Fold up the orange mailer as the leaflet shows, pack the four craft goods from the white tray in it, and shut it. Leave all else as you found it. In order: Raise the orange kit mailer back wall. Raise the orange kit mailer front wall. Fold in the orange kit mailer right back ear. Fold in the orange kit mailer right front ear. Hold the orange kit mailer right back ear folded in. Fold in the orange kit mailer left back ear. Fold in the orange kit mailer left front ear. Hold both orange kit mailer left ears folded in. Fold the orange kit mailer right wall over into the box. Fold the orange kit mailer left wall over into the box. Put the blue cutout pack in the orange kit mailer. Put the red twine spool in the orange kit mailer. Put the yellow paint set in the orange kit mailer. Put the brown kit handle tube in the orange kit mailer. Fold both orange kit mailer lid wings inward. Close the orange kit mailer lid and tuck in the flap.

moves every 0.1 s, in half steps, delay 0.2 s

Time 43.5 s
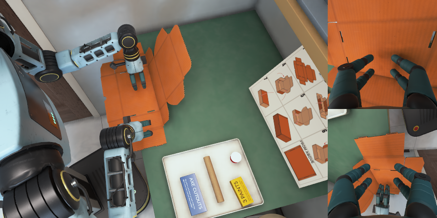C565 R467705327514588546402518495050t518467631i519533631m481534631r481467632e466665226 L464718383506597475477526594036t519526631i519474631m481474631r481526631e388675375

L503498501 B497502498
L504498504 B495503496
L507498505500498500500 B494504495
L510500506 B493505494
L513500507500496500500 B492505494
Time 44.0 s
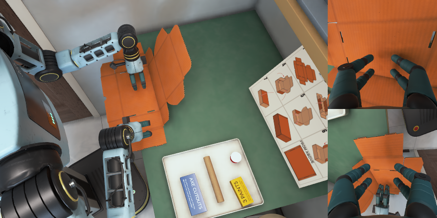C565 R466705326514588546402518496050t518467631i519533631m481534631r481467632e463665225 L463718383506597475478526594036t519526631i519474631m481474631r481526631e387674376

L515500508500496500500 B491506493
L517498507500494500500 B490507492
L518498509 B489507491
L519498511499494498500 B488508490
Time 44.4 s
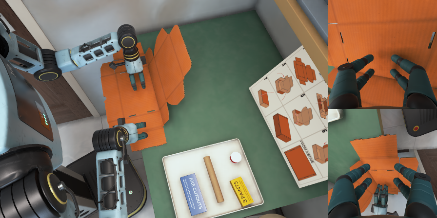C565 R462705325515588545402518498050t518467631i519533631m481534631r481467632e457665224 L463718383505597475478526594036t519526631i519474631m481474631r481526631e387674377

L521498512 B487509489
L521498512501494497500 B487509489
L521500512502494499500 B487509489
L524500512502494499500 B487509489
